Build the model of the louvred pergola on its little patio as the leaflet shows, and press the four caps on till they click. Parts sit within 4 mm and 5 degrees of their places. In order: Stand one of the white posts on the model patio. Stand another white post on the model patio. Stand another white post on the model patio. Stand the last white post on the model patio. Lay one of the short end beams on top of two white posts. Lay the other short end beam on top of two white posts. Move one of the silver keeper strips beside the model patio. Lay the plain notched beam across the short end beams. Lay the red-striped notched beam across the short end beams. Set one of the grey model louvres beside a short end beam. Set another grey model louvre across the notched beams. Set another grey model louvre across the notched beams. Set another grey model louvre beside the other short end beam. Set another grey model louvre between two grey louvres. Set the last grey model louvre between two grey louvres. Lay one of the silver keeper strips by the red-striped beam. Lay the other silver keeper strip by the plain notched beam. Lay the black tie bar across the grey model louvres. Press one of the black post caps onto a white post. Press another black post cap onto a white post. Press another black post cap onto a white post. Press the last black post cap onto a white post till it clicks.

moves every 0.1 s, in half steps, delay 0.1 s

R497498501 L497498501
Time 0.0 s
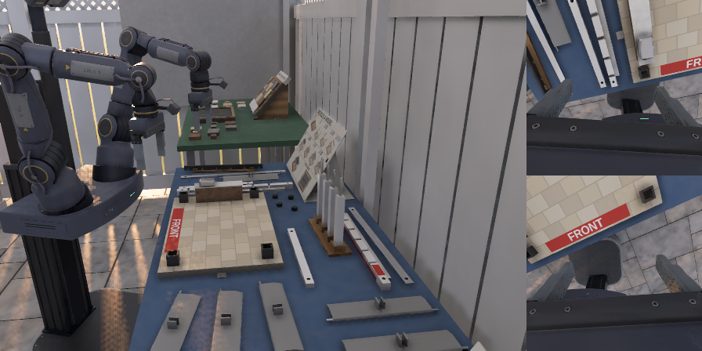C521 R417592527500600500478500402110e341518519 L439592626500600500478500402110e374518666

R497494501 L497494501
R497482501e502484501 L497482501e501484498
R499466502e502466501 L498466499e501466498
R500450500e500454500 L498450499e502454501
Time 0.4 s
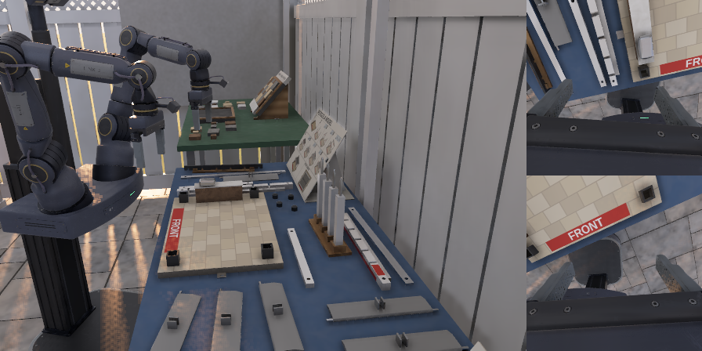C521 R417590527500600500478500402110e341517519 L439589626500600500478500402110e374517666

R498446499e500456500 L497446501e500456500
R497446501e500456500 L499448502e500456500
R497454501e500456500 L497454501e500456500
R497458501e503456499 L498458499e503456499
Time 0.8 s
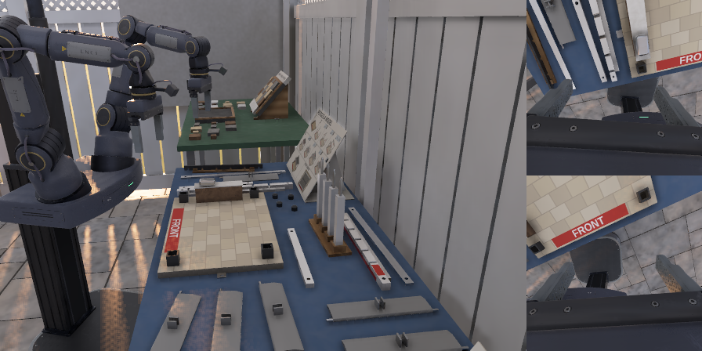C521 R417579528500600500478500402110e341508519 L439579626500600500478500402110e373508666

R497456501e503456499 L497456501e501456498
R497458501e503458499 L499458502e501458498
R498468499e503458499 L497466501e503458499
R498484499e504472500 Le504472500
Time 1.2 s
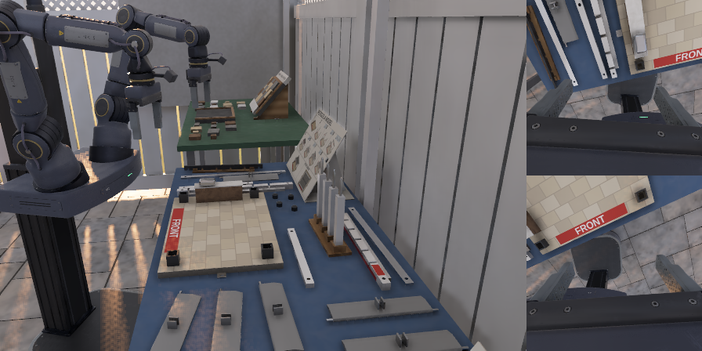C521 R417570527500600500478500402110e341499519 L440570626500600500478500402110e373499666

hold
hold
hold
hold
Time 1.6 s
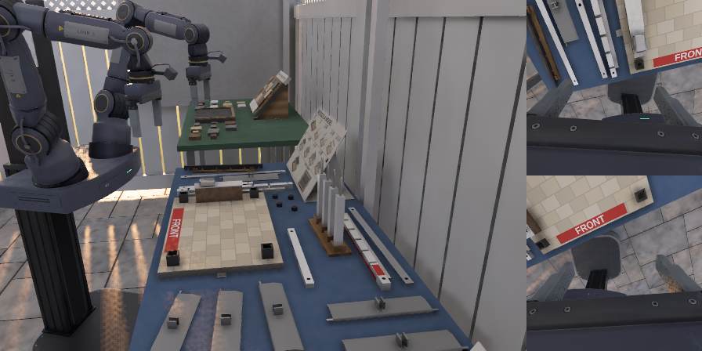C521 R417570527500600500478500402110e341495519 L439569626500600500478500402110e374495666

hold
B502493503
B505479508
B509463515
B512451519
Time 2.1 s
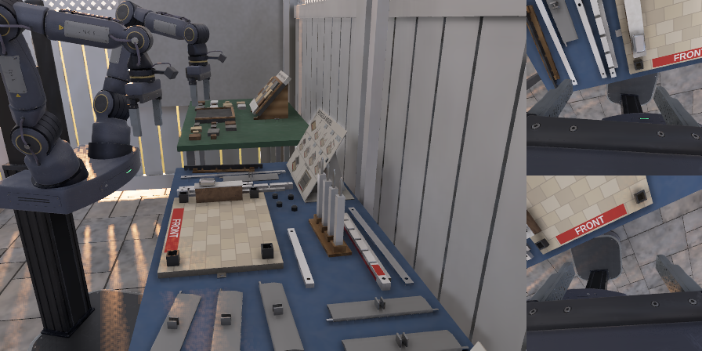C521 R418569526500600499479499402110e342495516 L439569625500600499479499402110e373495663

R497500493 B514445522
L499498502 B514443522
B513449520
B510461515
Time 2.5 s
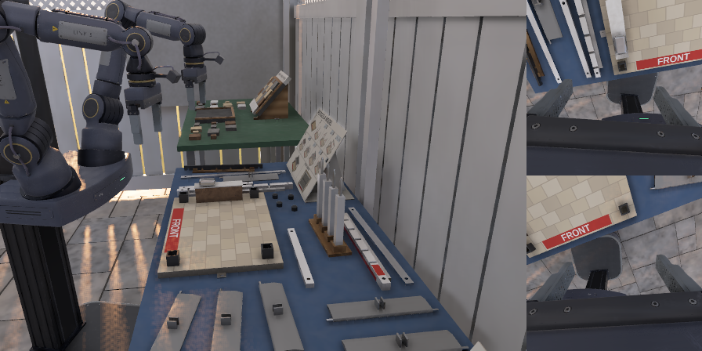C521 R423569508500600500485500401110e348495495 L438569608500600500485500401110e370495643

B506476510
B504490504
B508497502
B519495504
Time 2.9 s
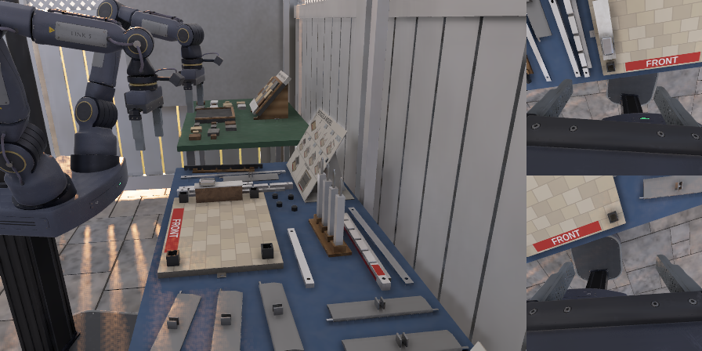C521 R426569499500600500488500401110e351495484 L439569599500600500488500401110e369495633

B531491506
B543487508
B551484509
B558482511
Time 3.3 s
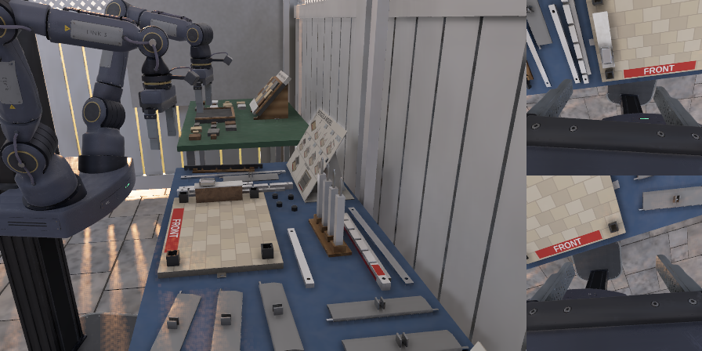C521 R438569497500600500489500401110e363495480 L449569597500600500489500401110e379495629

B562481512
B566480513
B565480513
B563481512
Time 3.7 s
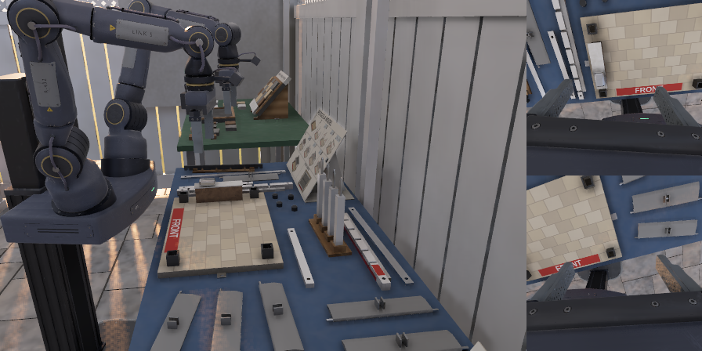C521 R465569490500600500493500400110e390495470 L472569590500600500493500400110e401495620

B561482512
B555484510
B546486509
B536489507
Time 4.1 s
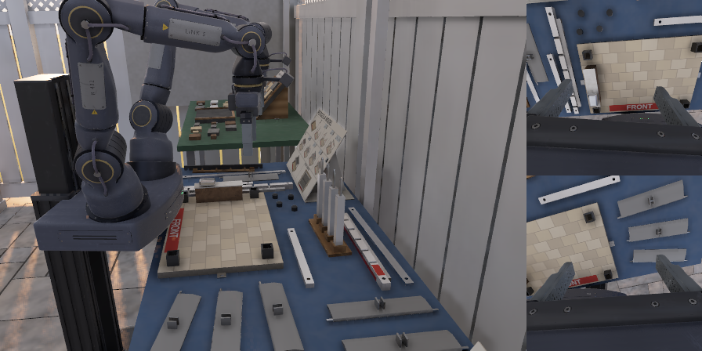C521 R491570484500600500496500400110e417495462 L495569584500600500496500400110e423495612

B525492505
B513496502
hold
hold
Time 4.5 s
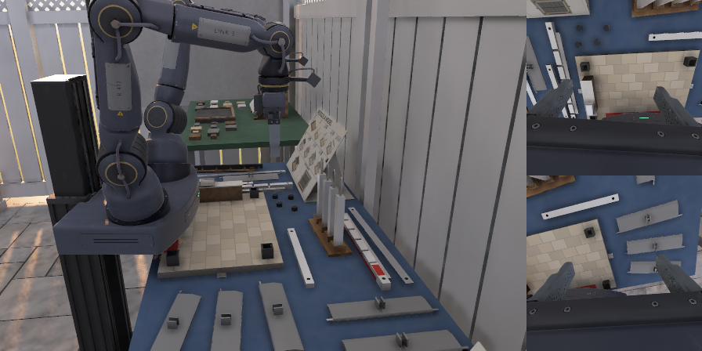C521 R503569481500600500498500400110e429495458 L506569582500600500498500400110e433495609

hold
hold
hold
hold
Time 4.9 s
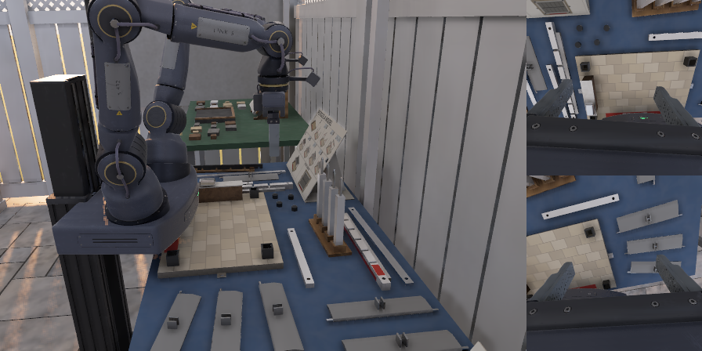C521 R503569482500600500498500400110e429495459 L505569582500600500498500400110e433495609

hold
R501500503500500500460 L498500499500502500460
R515508514500498500460 L511508493500514500460
R534518529500496500460 L527516486500530500460
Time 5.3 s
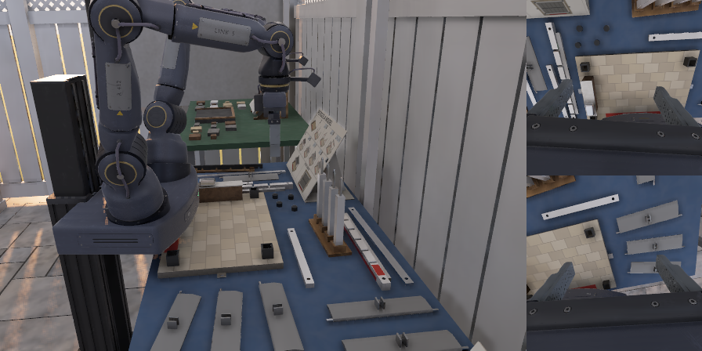C521 R503569482500600500498500400110e430495459 L505569582500600500497500400110e433495609

R554530546500494500460 L544528477500548500500
R567536559500490500460 L554536472500560500460
R573540565501488498469 L557540467500568500460
R575542566501488498500 L557538467499568497468
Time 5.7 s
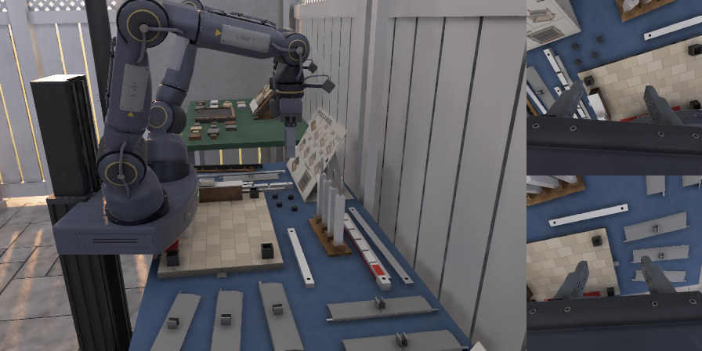C521 R513575490499600500502500400070e443498463 L514575578499600500467500406074e443497606

R576544564499486497500 L553538469499568497500
R578546568499486497500 L554538472501570498500
R577546567501490498500 L555540470500570500500
R574546563500494500500 L555542470498568499500
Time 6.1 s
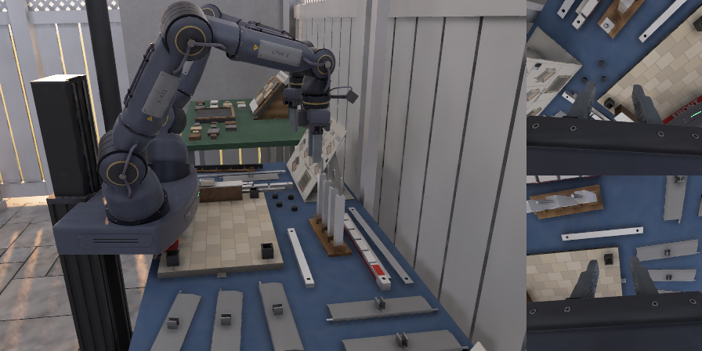C521 R530584503500600500511500401042e461506472 L526583571500600500426500433042e457503603

R567544559500496500500 L556546468498564499500
R558540551501496498500 L552548471501556498500
R541534536 L540544475501542498500
R526526523 L524534484498526499500
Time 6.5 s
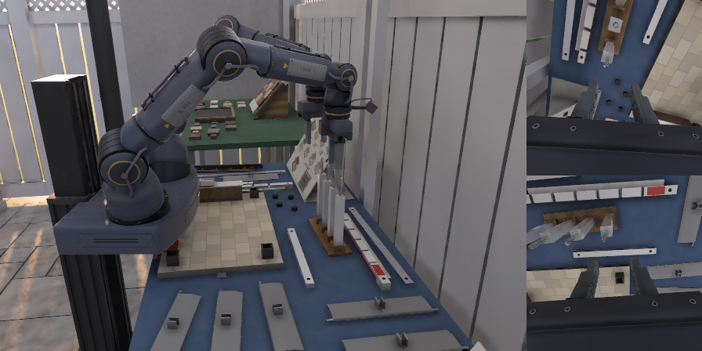C521 R544594515499600500515500401042e475517482 L537593565500600500404500471042e470512599

R513514510 L511518493498512499500
hold
L498500499
hold
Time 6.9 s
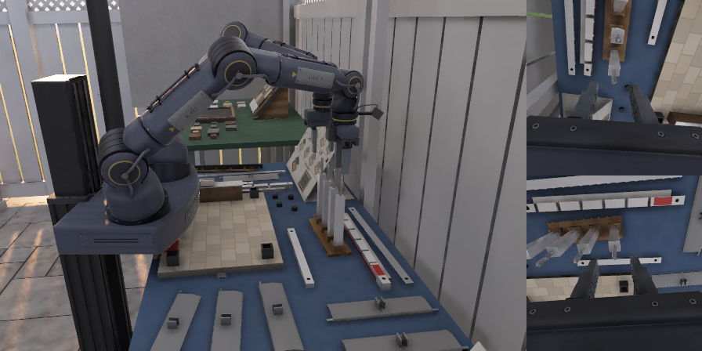C521 R548598519500600500515500401042e479521485 L541598563500600500401500484042e474515598

hold
hold
R496498500 L496496500
hold
R496498500
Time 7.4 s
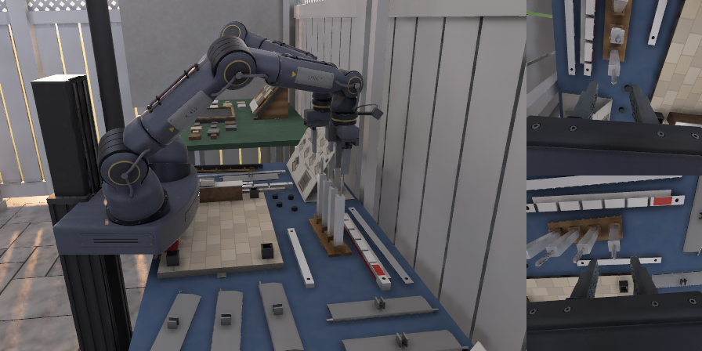C521 R548597518500600500515500401042e479521485 L541597563500600500401500483042e474515598

hold
hold
R498524499 L498524499502502501500
R498550499498498499500 L500552500
R498572499 L500572500
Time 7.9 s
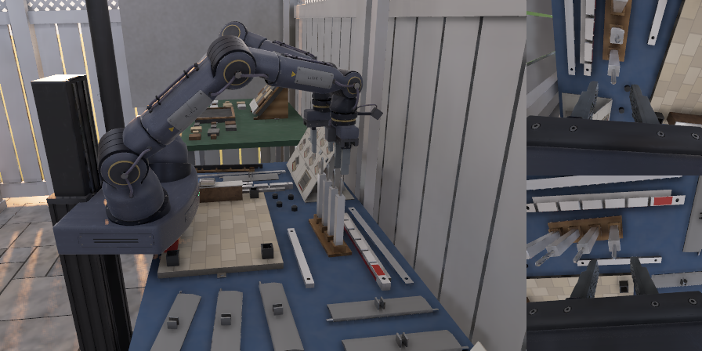C521 R548599518500600500516500401042e479521485 L541599563500600500401500484042e475516598

R498574499 L499574502
R498568499 L497568501
R498556499 L497558498
R498544499 L498544499
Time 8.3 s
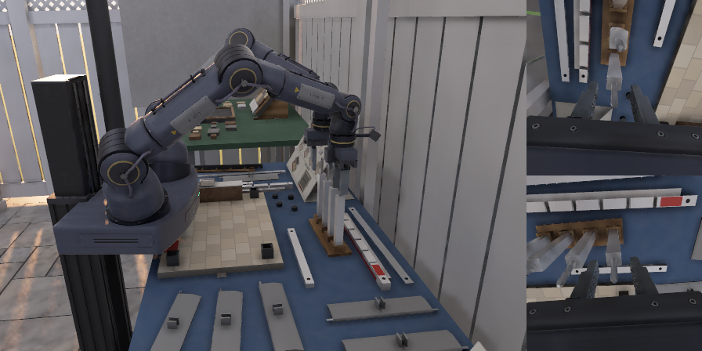C521 R548614518500600499516499401042e482526486 L541614563499600500401499484042e479521597

R498536499500500500460 L497536501501500498460
R498522499500500500460 L497520501501500498460
R498508499500500500460 L498506499500500500460
R497500498500500500462
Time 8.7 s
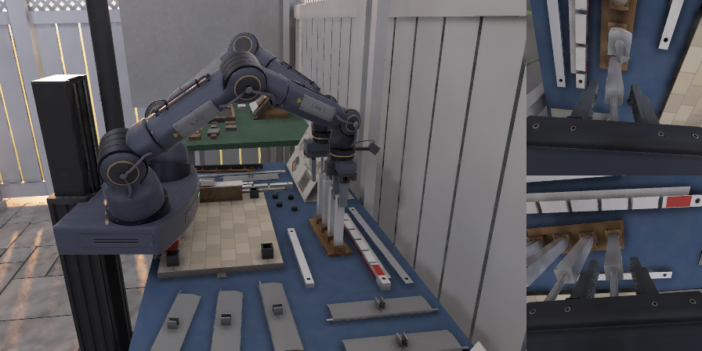C521 R548622518500600499516499401038e484529487 L541622563500600501401500484041e482523597

R497498501 L498498499500500500473
hold
hold
hold
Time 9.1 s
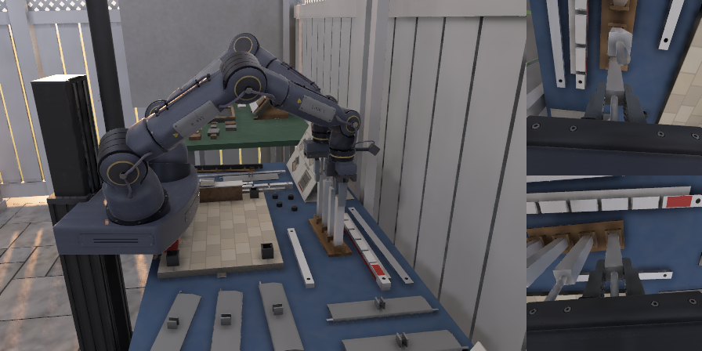C521 R548622518500600499516499401021e485530487 L541622563500600501401500484021e482524597

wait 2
R498474499 L497476501
R494452499 L495456501
R475444495 L485448510
R447456487 L468458523
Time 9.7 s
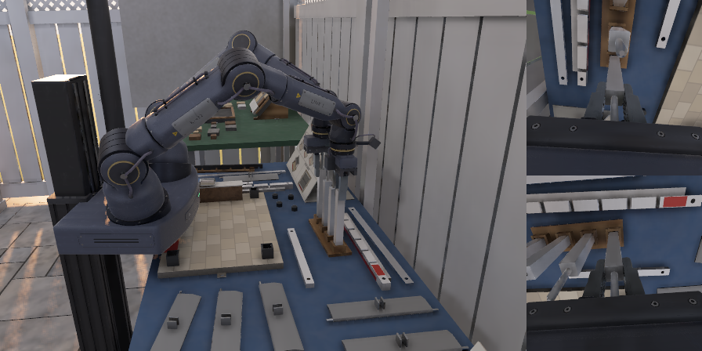C521 R548616518500600499516499401021e483527486 L541617563500600501401500484021e480522597

R413464478 L442464547
R381472469500502500500 L417470565
R363478465502506501500 L400474578500502500500
R358482464502508501500 L394478581
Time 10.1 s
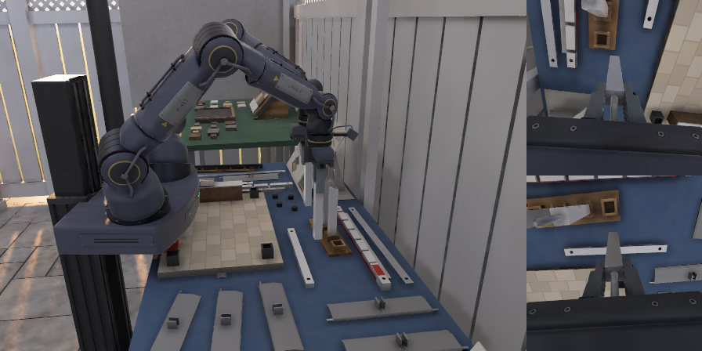C521 R529610514501600500515499401021e472514480 L528610574500600501401500484021e470513604

R366486467e419446456 L395482582500504500500
R377492468499504502500e426458460 L396486585500506500500
R403502475 L396490585
R430510484 L396494585502502501500
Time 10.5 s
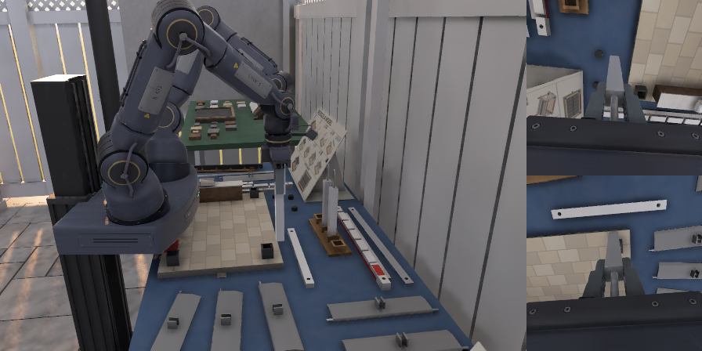C521 R503608507501600500511500401021e454502471 L507607591501600500401501487021e450503614

R466510491 L404500580
L412504573501502503500
R498500499 L432510555
R498498499 L455514536
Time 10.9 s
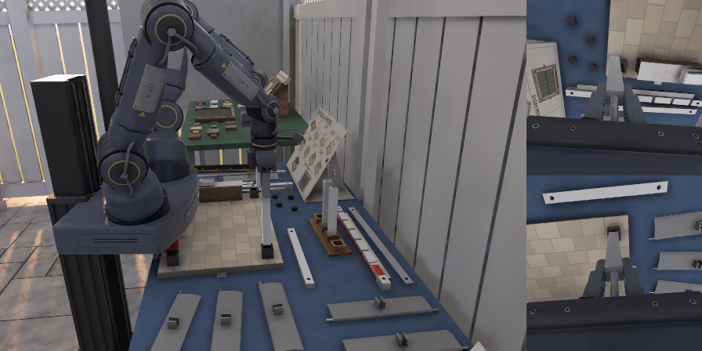C521 R496609506500600500511500401021e450499469 L488607607500600500401500488021e431498617

L475510518
hold
hold
hold
hold
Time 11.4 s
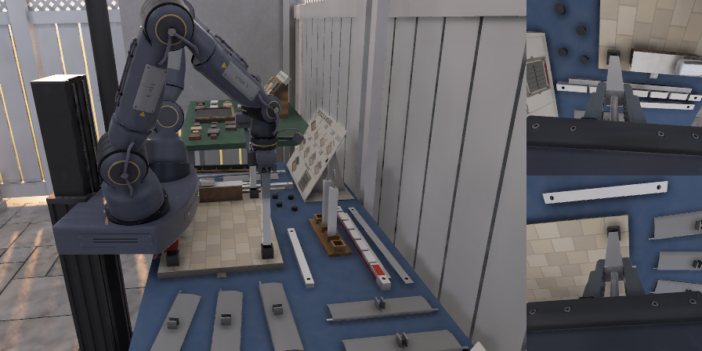C521 R496609506500600500511500401021e450499469 L484609611500600501401500489021e428497617

hold
R500502500 L499502497
R500508500 L501506498499500497500
R500512500 L501510498
R498510499 L500510500
R497510498 L497510501
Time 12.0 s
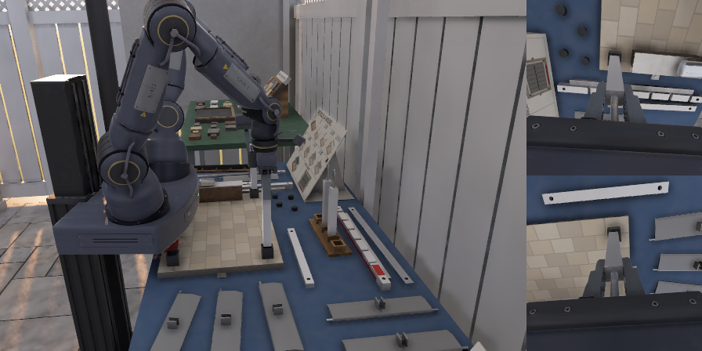C521 R497611506500600500511500401021e451500470 L485611611501600500401501489021e429497617

R497510498 L497510501
R497510501 L498510499
hold
L498500499
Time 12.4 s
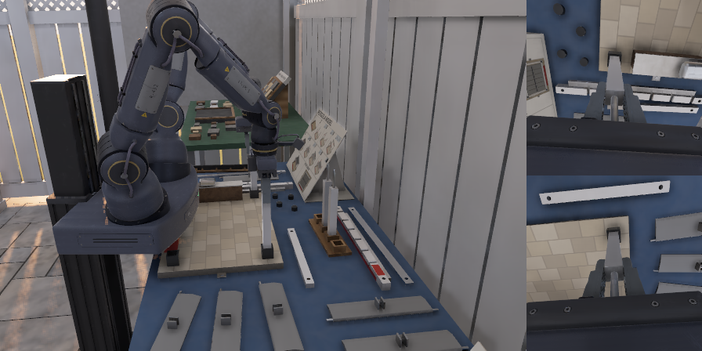C521 R497613506500600500511500401021e452501470 L485613611500600500401500489021e431498618

R498498499
hold
R498506499 L498504499
R498524499 L498524499
R498540499500500500521 L498540499500500500521
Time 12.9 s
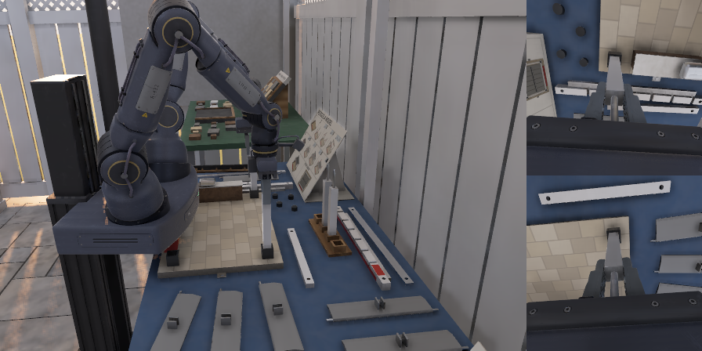C521 R497615506500600500511500401021e453501471 L485614611501600500401501489021e431498618

R500528500 L500530500
R498510499
hold
hold
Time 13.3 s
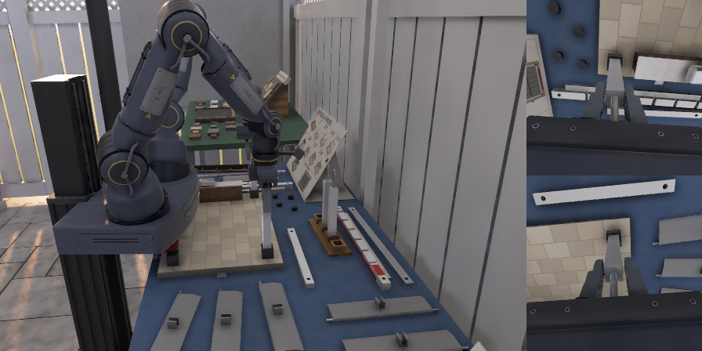C521 R497620506500600500511500401034e457503472 L485619611500600500401500489031e436500619

L498500499
hold
hold
R497500501
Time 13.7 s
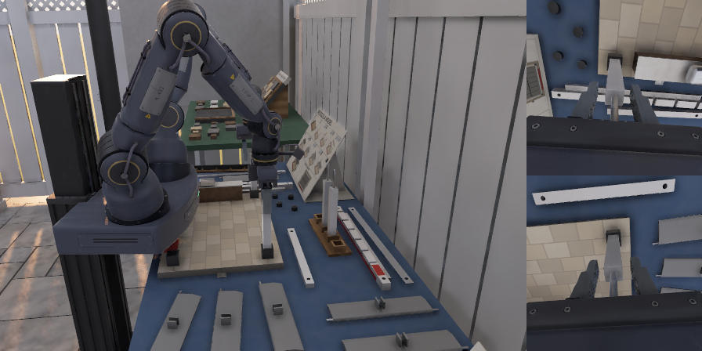C521 R497619506500600500511500401042e456503472 L485620611500600500401500489042e436500619

hold
hold
hold
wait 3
R498468499 L498470499
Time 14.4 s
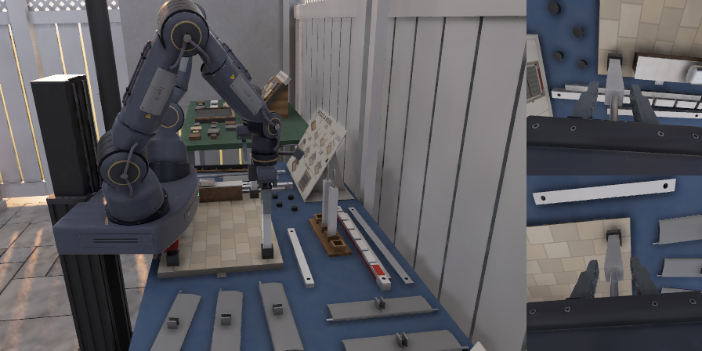C521 R497620506500600500511500401042e457503472 L485620611500600500401500489042e436500619

R498436499 L498444496
R498404499 L497438486
R498390499 L498454468500498500500
R498392499 L509468431500496500500
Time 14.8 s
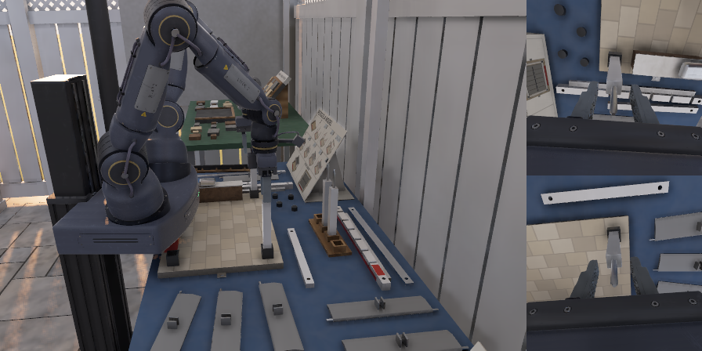C521 R497609506500600500511500401042e449499469 L485611610501600500401501488042e429497617

R500410500500502500500 L518478396500496500500
R516462500 L536482377500496500500
R536516503499500502500 L556480379500496500500
R554564499499498502500 L579478391
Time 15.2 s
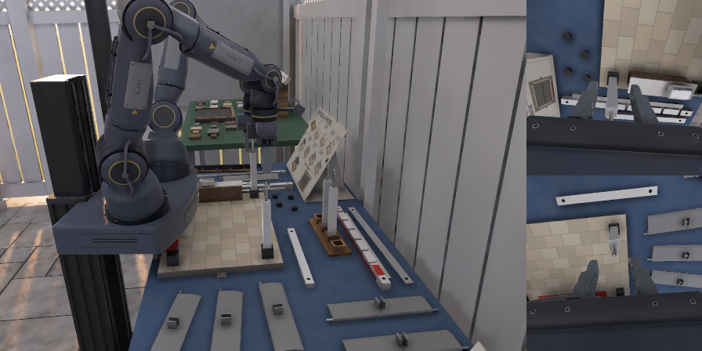C521 R498591506501600500510500401042e441496466 L488606592501600501401501486042e433497615

R560586496 L594476405
R551580496 L607474415
R534558497 L611474424
R517530499 L613476428
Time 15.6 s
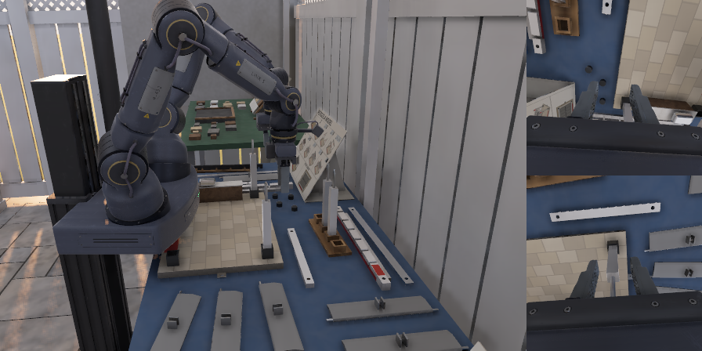C521 R509606506499600499511499401042e456503471 L507601571500600501401500485042e452502609

L615480429498500499500
L611484431
L602488438
L581496450
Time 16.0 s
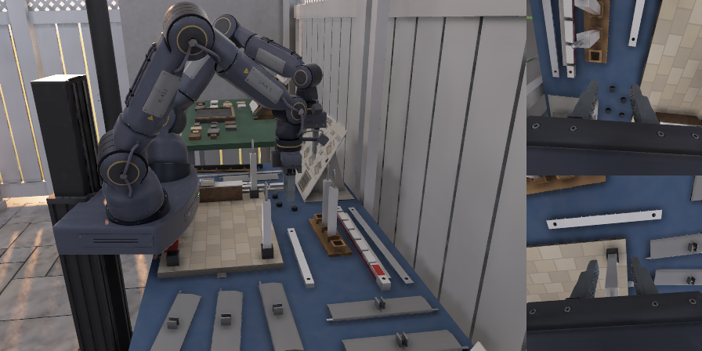C521 R512610506500600499511499401042e459504472 L530597556500600500401500485042e470511598

L554504467501498498500
L528504484
hold
L499498502498500499500
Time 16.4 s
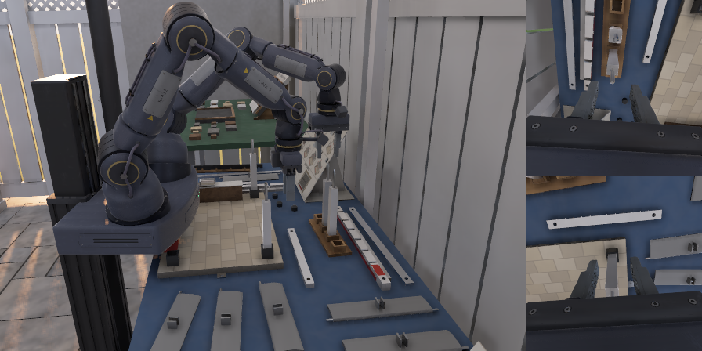C521 R512610506500600499511499401042e459504472 L543598548500600501401500484042e479519589

hold
L499504502
L499524502
L501550503
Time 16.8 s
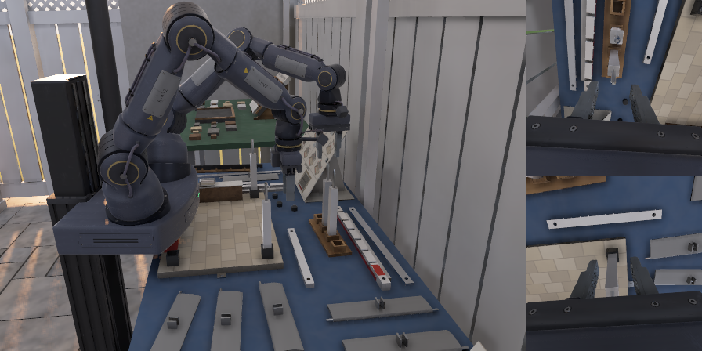C521 R512610506500600499511499401042e459504472 L543598548500600500401500484042e479519590

L499570502
L499574502498500499500e525532505
L497568501
L497556501
